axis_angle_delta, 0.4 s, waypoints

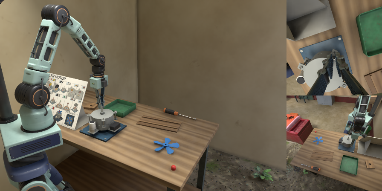R 416 170 129, 0 0 -100, 93 36 0, 9. Base. Camera -111 -1040 742, 52 76 -39, 82 -57 0

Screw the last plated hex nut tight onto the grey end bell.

position: 0.1 0.0 0.0; rotation: -0.01 -0.01 -1.00 49.2; gripper: 2.4
